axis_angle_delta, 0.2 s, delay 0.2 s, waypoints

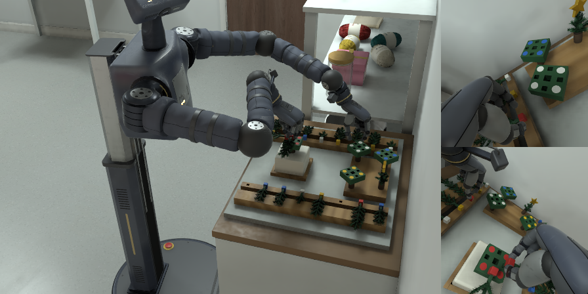R 471 28 169, 2 7 -100, 98 -19 1, 3, tips 15 33 124, 16 56 125, 7 45 63, -10 43 56, -22 42 51. L 683 173 78, -2 -14 -99, -99 15 0, 15, tips 15 -26 124, 15 -68 125, 6 -44 75, -10 -40 66, -22 -39 59. Base. Camera 559 -1404 1100, -19 81 -56, 98 19 -5

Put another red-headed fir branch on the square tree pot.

right position: 0.0 0.0 -0.9; rotation: -0.14 0.98 -0.10 0.2; gripper: 0.0; thumb: 0.2 1.2 -0.4; index: 0.1 -1.1 -0.4; middle: 0.0 -0.1 0.1; ring: 0.0 0.0 0.0; little: 0.1 0.0 0.0
left position: 0.0 0.0 0.0; gripper: 1.6; thumb: 0.0 0.1 0.0; index: -0.1 -0.1 0.0; middle: 0.0 0.0 0.0; ring: 0.0 0.1 0.0; little: 0.0 0.0 0.0
base: 0.0 0.0 0.0
